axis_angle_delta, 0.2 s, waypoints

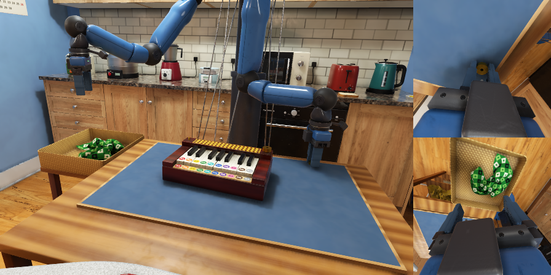R 623 -160 227, 0 0 -100, -50 -87 0, 94. L 57 503 25, 0 0 -100, -64 -77 0, 27. Base. Camera 886 913 401, -60 -73 -33, -78 63 3

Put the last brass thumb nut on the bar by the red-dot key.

right position: 0.0 0.0 -0.1; rotation: -0.22 -0.19 0.96 0.7
left position: 0.0 -0.1 0.9; rotation: 0.02 -0.03 1.00 0.6; gripper: 1.7
base: 0.0 0.1 0.0
